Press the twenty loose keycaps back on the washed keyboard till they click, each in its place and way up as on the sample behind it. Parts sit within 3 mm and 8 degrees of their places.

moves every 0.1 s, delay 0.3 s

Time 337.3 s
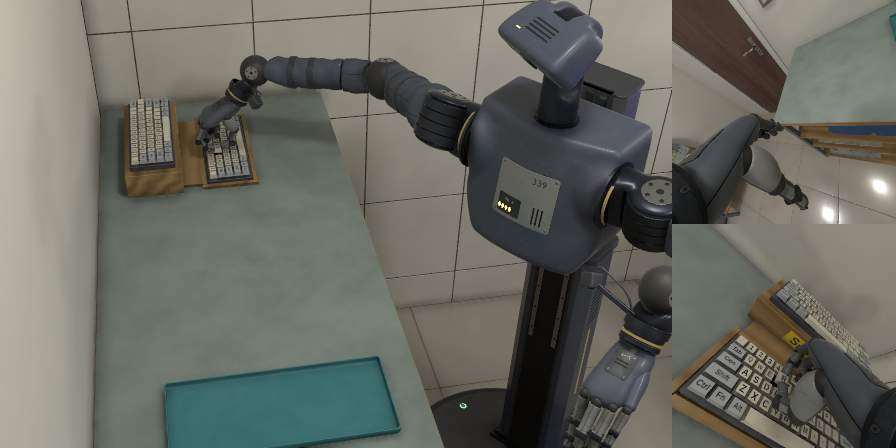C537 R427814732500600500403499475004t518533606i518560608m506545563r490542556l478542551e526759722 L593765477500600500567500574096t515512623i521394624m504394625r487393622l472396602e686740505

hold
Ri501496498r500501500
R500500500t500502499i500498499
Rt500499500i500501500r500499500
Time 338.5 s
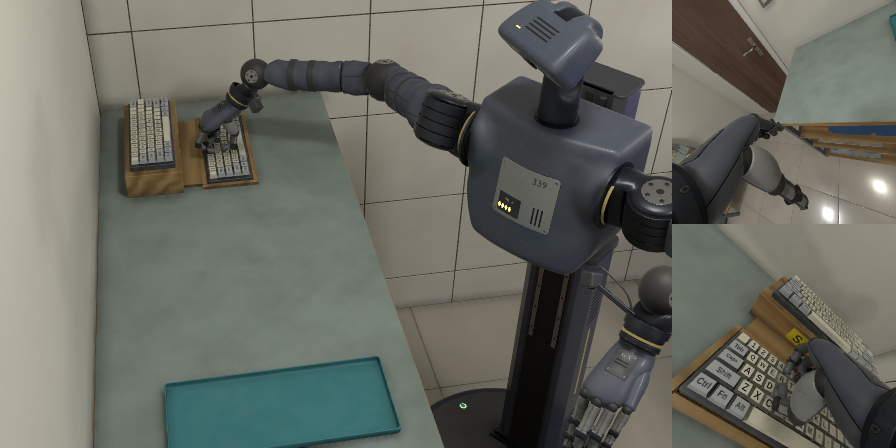C537 R427815732499600500403499475006t518531606i518562608m506543569r490541560l478540554e526760722 L593765477500600500567500574096t515512623i521394624m504394625r487393622l472396602e686740505

R528487523500489499500r500500502
R535489529500486500500
R537490530500484500500r500500501l500500501
R536490529500484500500
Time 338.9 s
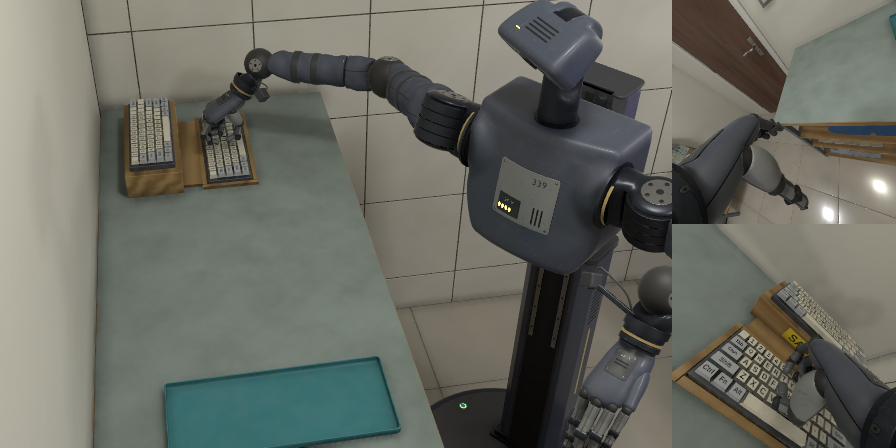C537 R433809737500600500406500466005t518532606i518562608m506543574r490541565l478540558e530758724 L593766477500600500567500574096t515512623i521394624m504394625r487393622l472396602e686740505

R532491526500486500500
R524494519500490500500
R515496512500493499500
R507498506l501499500
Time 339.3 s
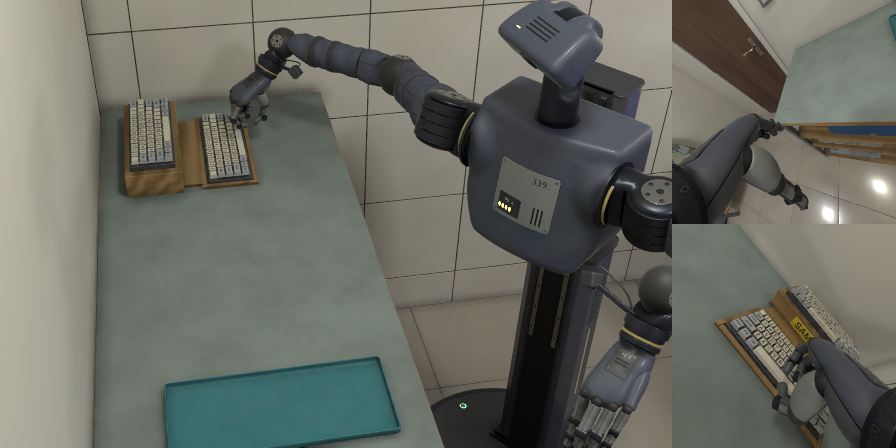C537 R449805749499600500416499446005t518532606i518562608m506543574r490541566l478540559e535758725 L593765477500600500567500574096t515512623i521394624m504394625r487393622l472396602e686740505

hold
R500500500500500500500
hold
hold
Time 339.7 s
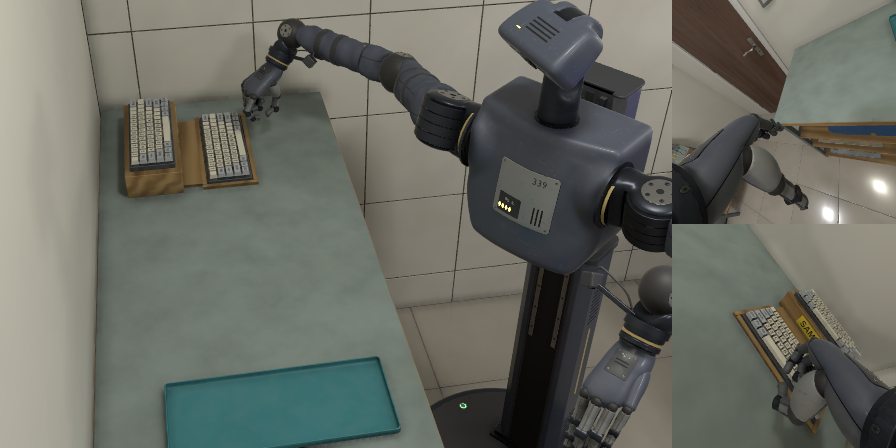C537 R453804753500600500420500441005t518532606i518562608m506543574r490540566l479539559e534757725 L593765477500600500567500574096t515512623i521394624m504394625r487393622l472396602e686740505

Rt500499501i499502502
Rt500492509i497510511
Rt500478517i496526517
Rt500465515i497534512
Rt499468508i501527504
Rt499479501
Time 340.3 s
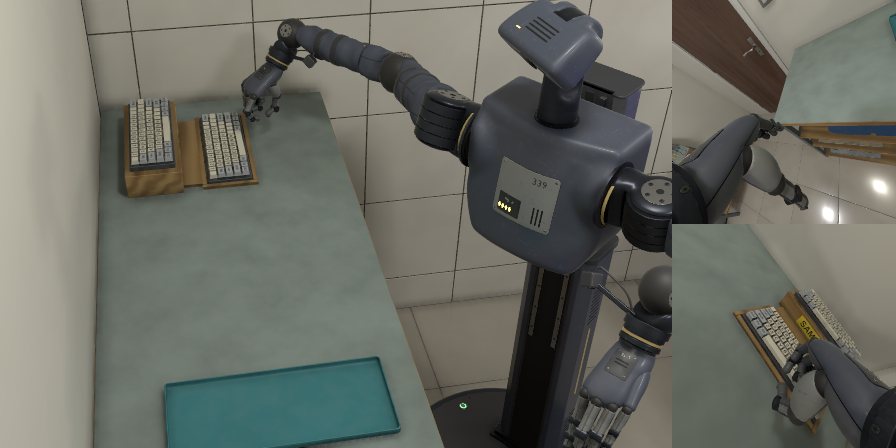C537 R453804753500600500419500441014t518527612i516569617m506543574r490540566l479539559e534757725 L593765477500600500567500574096t515512623i521394624m504394625r487393622l472396602e686740505

Rt498490498i501508498
Ri500504499
hold
Rt499499500
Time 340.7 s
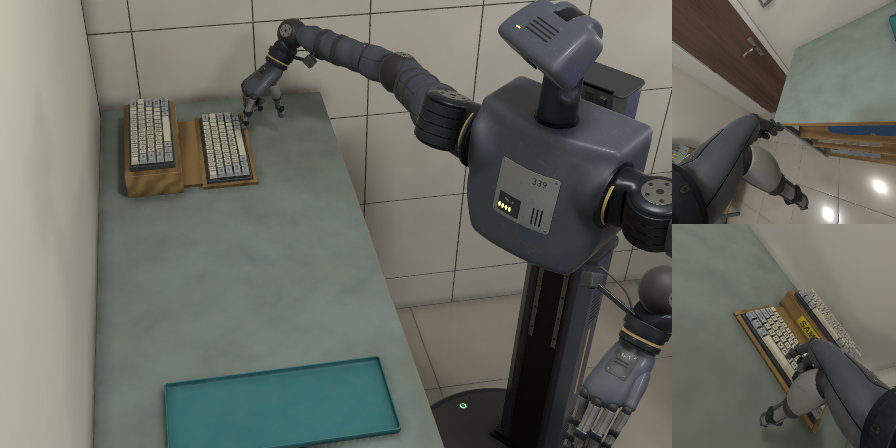C537 R453804753500600500419500441068t517490624i516603624m506543574r490540566l479539559e534757725 L593765477500600500567500574096t515512623i521394624m504394625r487393622l472396602e686740505

hold
Rt500507502i500498501
Rt500505501i500496501
R499500499500501500500t500506501
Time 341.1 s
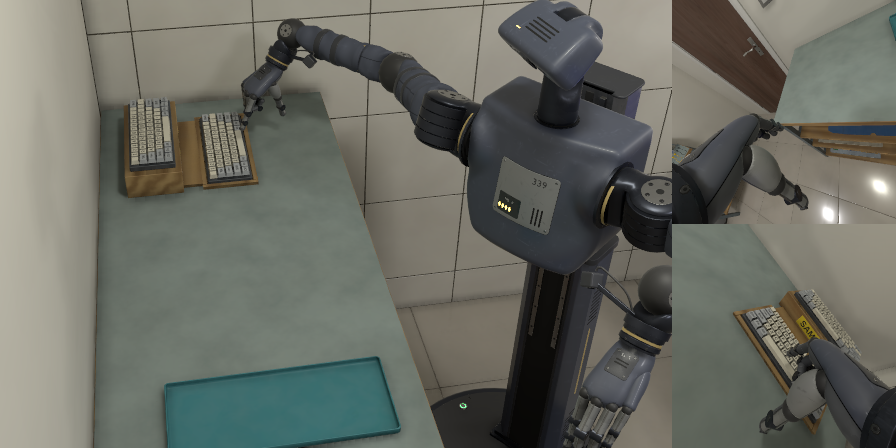C537 R453804753500600500419500441072t515487623i515606624m506543574r490540566l479539559e534757725 L593765477500600500567500574096t515512623i521394624m504394625r487393622l472396602e686740505

R498501498500502500500t500505500i500495500
R498501498500502500500
R498500498500502500500
R498500499500502500500i500503498
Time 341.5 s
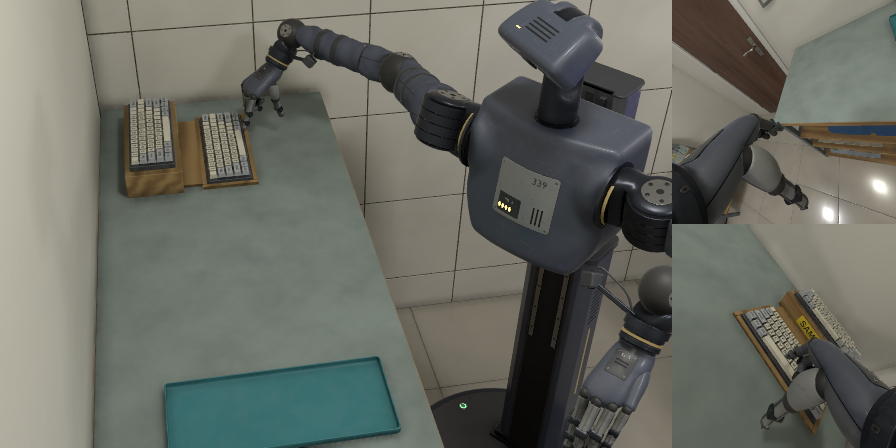C537 R453804752500600500419500441062t515493624i516598626m506543574r490540566l479539559e535757725 L593765477500600500567500574096t515512623i521394624m504394625r487393622l472396602e686740505

R498501499500503500500t499501499
R497501497500503500500t499504500
R496501496500503500500t500505500i500508498
R496501496500504500500t500505500
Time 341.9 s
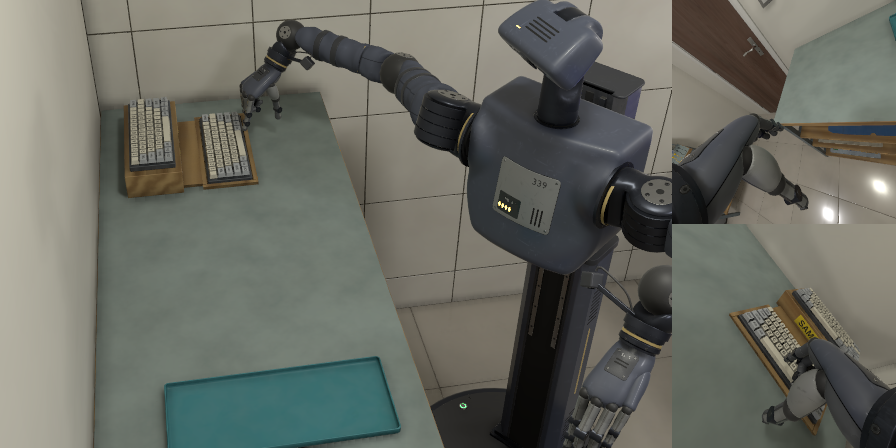C537 R452804752500600500417500444056t515497624i516594627m506543574r490540566l479539559e535757725 L593765477500600500567500574096t515512623i521394624m504394625r487393622l472396602e686740505

R496501497500505500500t500505500
R495501497500504500500t500505500
R495501496500504500500t500505500
R495501496500504500500t500504500
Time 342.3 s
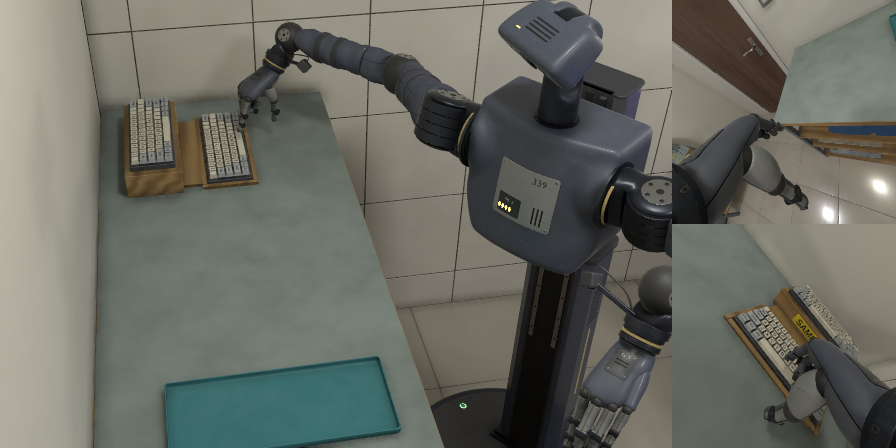C537 R450805750500600500414500449053t515503624i516600626m506543574r490540566l479539559e536758725 L593765477500600500567500574096t515512623i521394624m504394625r487393622l472396602e686740505

R495501496500505500500t500504500
R495501496500505500500t500504500
R495501496500505500500t500504500
R495502496500505500500t500503500
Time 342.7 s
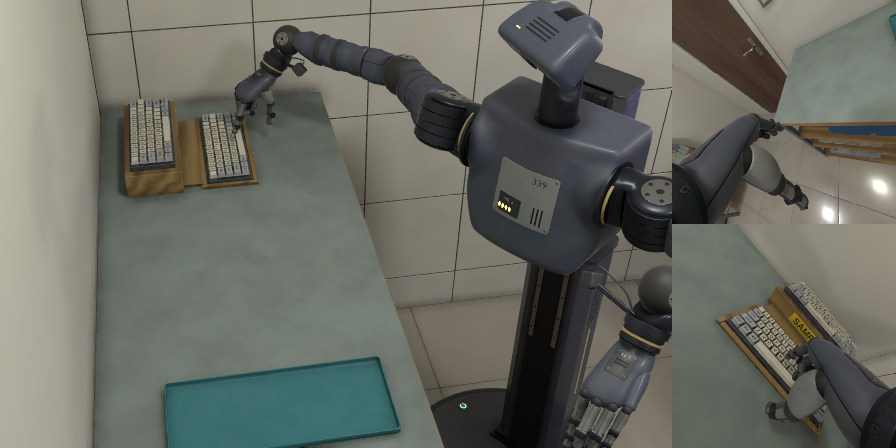C537 R447805748500600500410500456048t515509624i516600625m506543574r490540566l479539559e537758725 L593765477500600500567500574096t515512623i521394624m504394625r487393622l472396602e686740505

R495502496500505500500t500503500
R495501496500505500500
R495501496500505500500t500502500
R496501496500504500500t500502500
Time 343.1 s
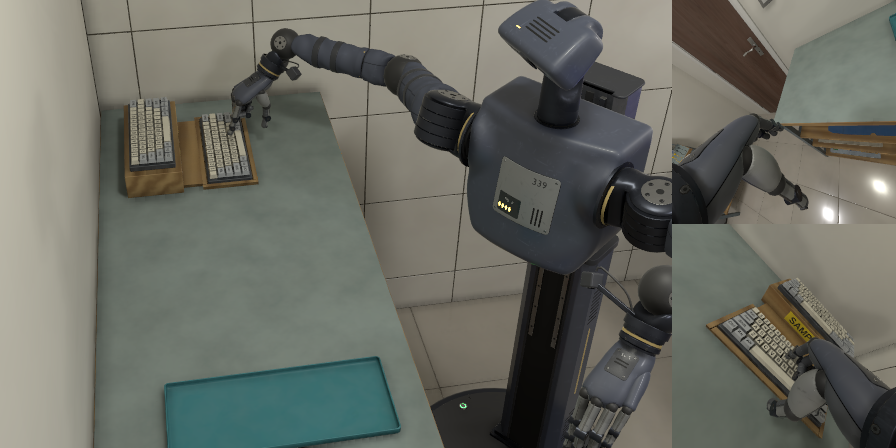C537 R445806747500600500407500463044t515513624i516600625m506543574r490540566l479539559e537758725 L593765477500600500567500574096t515512623i521394624m504394625r487393622l472396602e686740505

R496501497500504501500t500502500
R496501497500504500500
R496501496500504500500i500497501
R495501496500504500500t500498500i499500500
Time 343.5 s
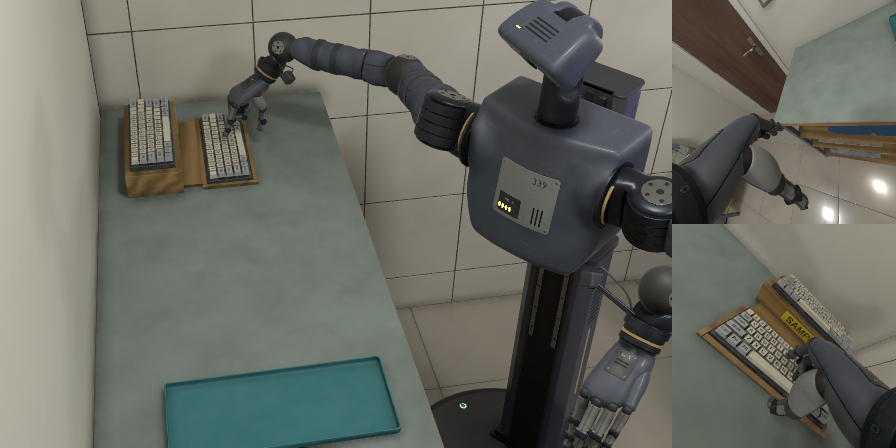C537 R443806745500600500405500469042t515515624i516600625m506543574r490540566l479539559e538759725 L593765477500600500567500574096t515512623i521394624m504394625r487393622l472396602e686740505

R496501497500504500500t500501500i500498500
R496501497500503500500
R497501498500503500500i500497500
R498500498t500501500i500497500
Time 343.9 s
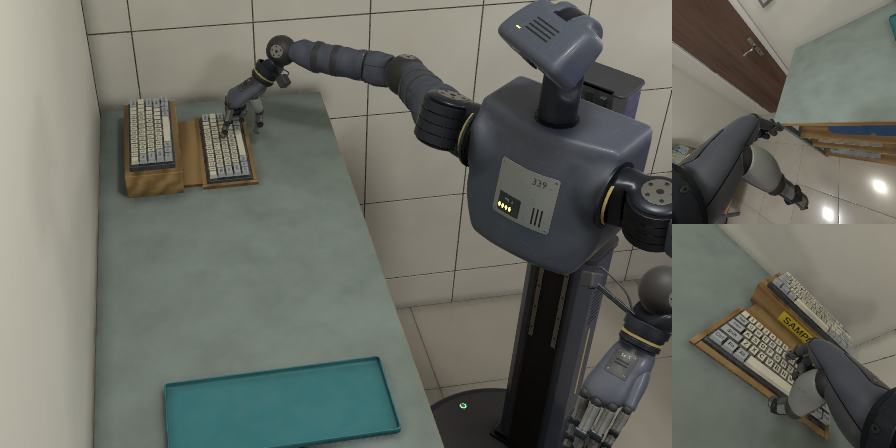C537 R441807744500600500403500475041t515515624i515599626m506543574r490540566l479539559e538758726 L593765477500600500567500574096t515512623i521394624m504394625r487393622l472396602e686740505

R499500498501502500500t500501500i500497500
R499500499t500497500i500497500
R498500499500502500500t500496500i500497500
Ri500497500
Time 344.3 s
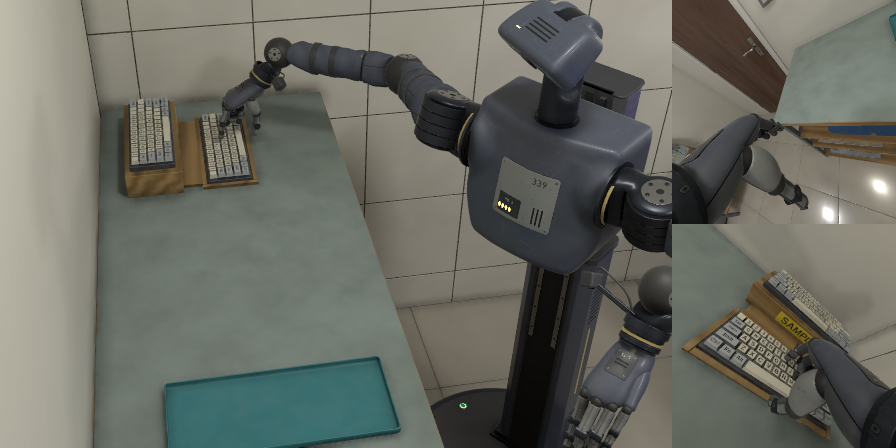C537 R440807743500600500402500478037t515517624i515595626m506543574r490540566l479539559e538758726 L593765477500600500567500574096t515512623i521394624m504394625r487393622l472396602e686740505

R499500499t500497500i500497500
Ri500497500
Rt500498500
R500500500i500497500
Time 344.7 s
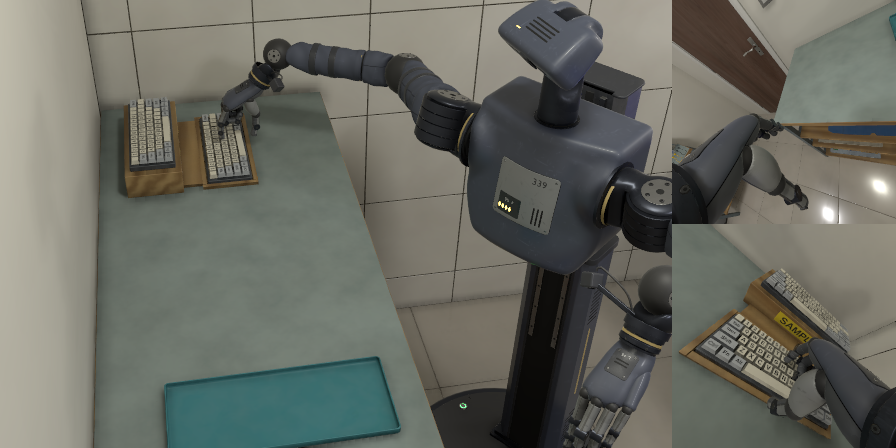C537 R440807742500600500402500481039t515513624i515591626m506543574r490540566l479539559e538758726 L593765477500600500567500574096t515512623i521394624m504394625r487393622l472396602e686740505

Rt500498500
Ri500497500
Ri500497500
R500500500500501501500
Rt500499500i500497500
Ri500497500
Ri499497500
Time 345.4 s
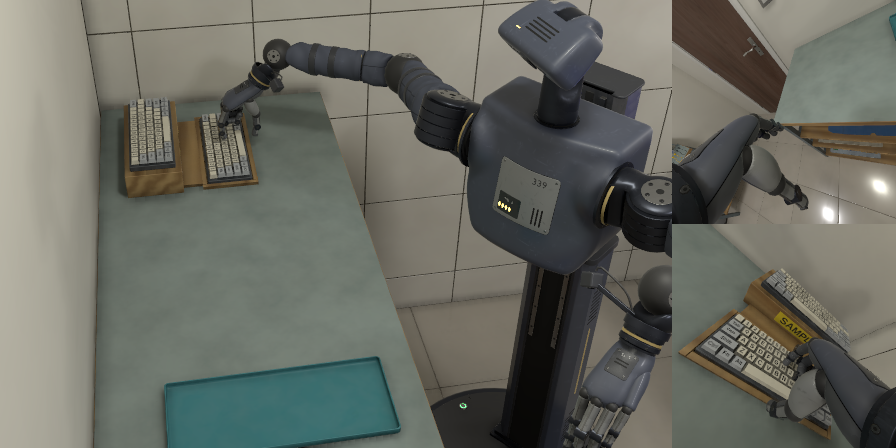C537 R439807742500600500402500481039t515510624i515585626m506543574r490540566l479539559e538758726 L593765477500600500567500574096t515512623i521394624m504394625r487393622l472396602e686740505

Ri499496500
Ri500496500
Ri500495500
Ri500494500
Ri500494500
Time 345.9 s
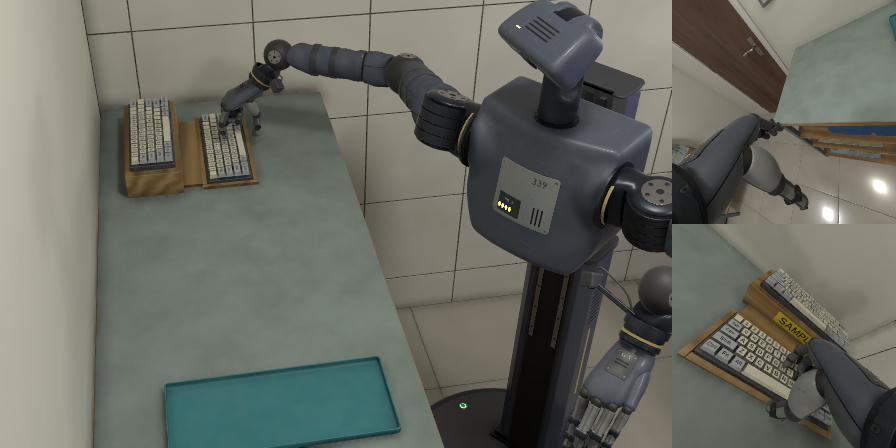C537 R439807742499600500402499481037t515509624i515580626m506543574r490540566l479539559e538758726 L593765477500600500567500574096t515512623i521394624m504394625r487393622l472396602e686740505

R500500499500500499500i500493500
Ri500493500
Ri500493500
Ri500492500
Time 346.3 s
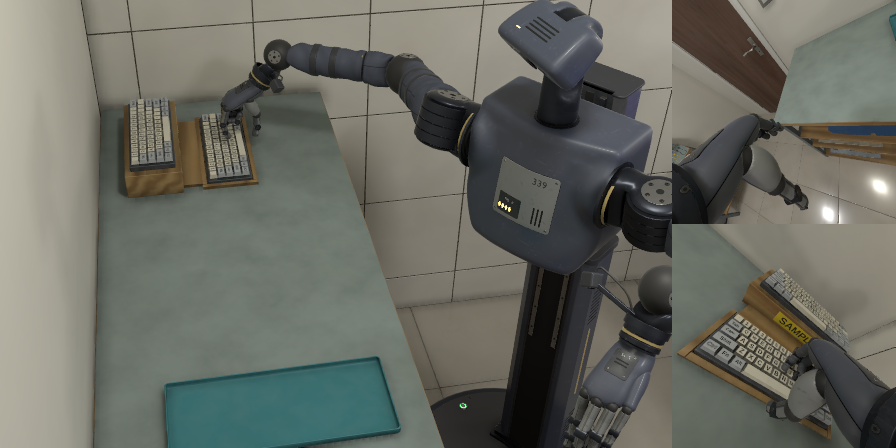C537 R439807742500600500402500481034t515509624i515573626m506543574r490540566l479539559e538758726 L593765477500600500567500574096t515512623i521394624m504394625r487393622l472396602e686740505

Ri500492500
Ri501492499
Ri501492499
Ri501493500
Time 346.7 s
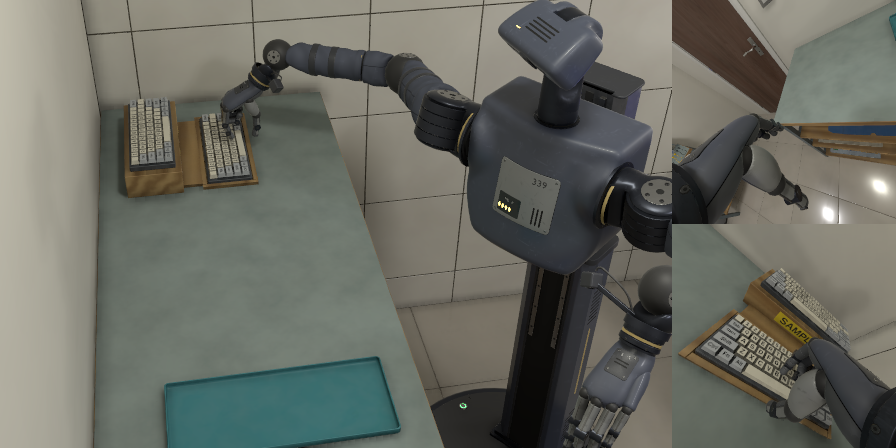C537 R439807742500600500402500481028t515509624i515563626m506543574r490540566l479539559e538758726 L593765477500600500567500574096t515512623i521394624m504394625r487393622l472396602e686740505

hold
R500500501t500503500i501495500
Rt500509500i501494498
Rt500506500i500497499
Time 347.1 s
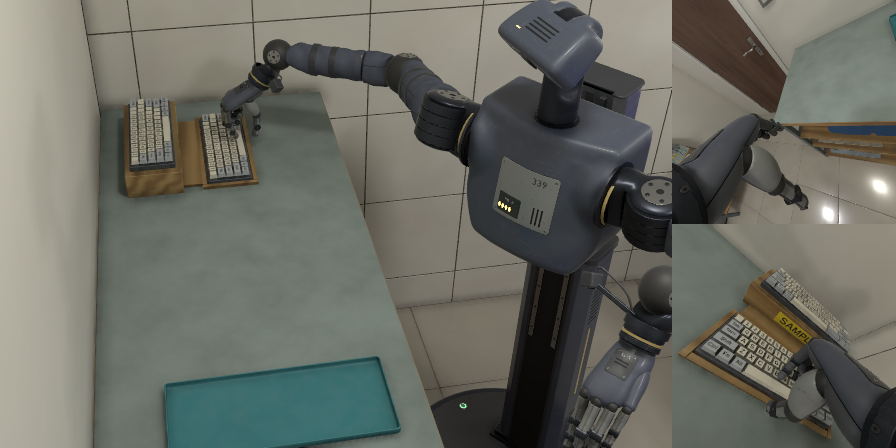C537 R439807742500600500402500481025t515509624i516555626m506543574r490540566l479539559e538758726 L593765477500600500567500574096t515512623i521394624m504394625r487393622l472396602e686740505

Rt500508500
Rt500508500
Rt500508500
Rt500508500
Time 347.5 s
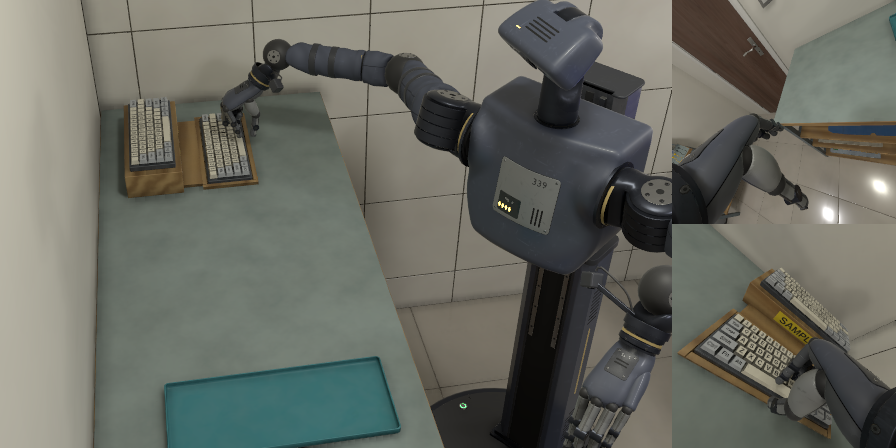C537 R439807742500600500402500481014t515516625i517546624m506543574r490540566l479539559e538758726 L593765477500600500567500574096t515512623i521394624m504394625r487393622l472396602e686740505

Rt500508500
R500499500t500508500
R500499499500500501500t500507500
Rt500507500
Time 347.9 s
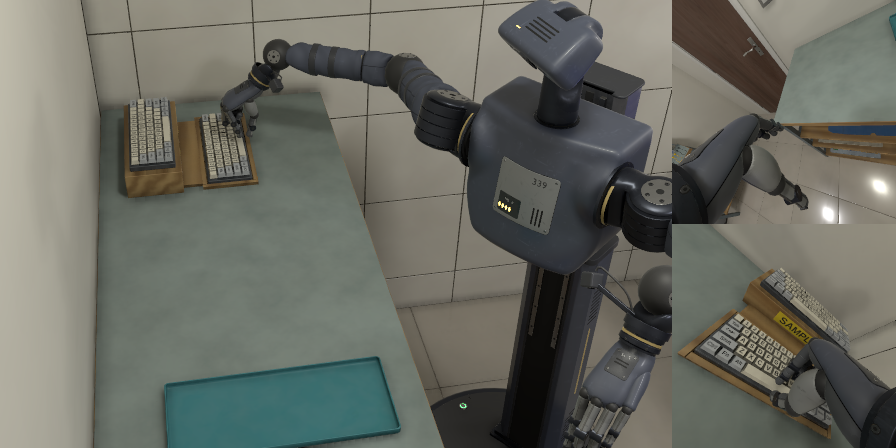C537 R439807742500600500402500481003t515527625i517547624m506543574r490540566l479539559e538758726 L593765477500600500567500574096t515512623i521394624m504394625r487393622l472396602e686740505

Rt500507500
Rt500507500
Rt500507500
Rt500504499i500501500
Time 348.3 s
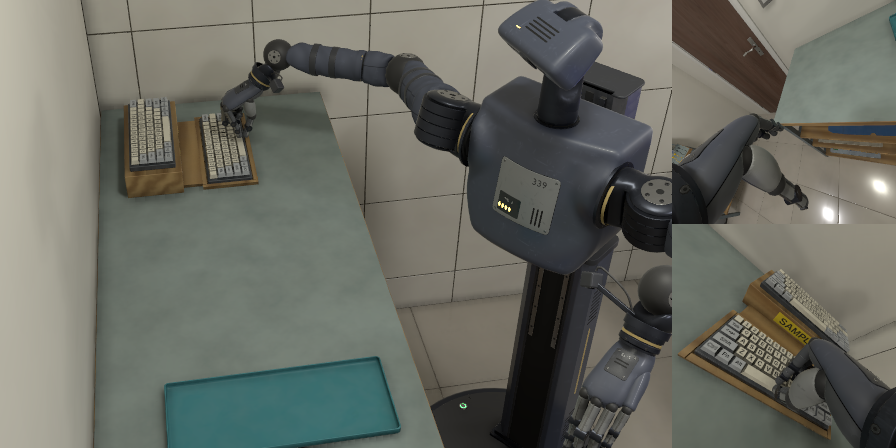C537 R439807742499600500402499481000t515534625i517548624m506543574r490540566l479539559e538758726 L593765477500600500567500574096t515512623i521394624m504394625r487393622l472396602e686740505

Ri500501501
Rt500502499
Rt500506498i500497499
R499501500t501507498i501495498m500500498r500500498l500501498
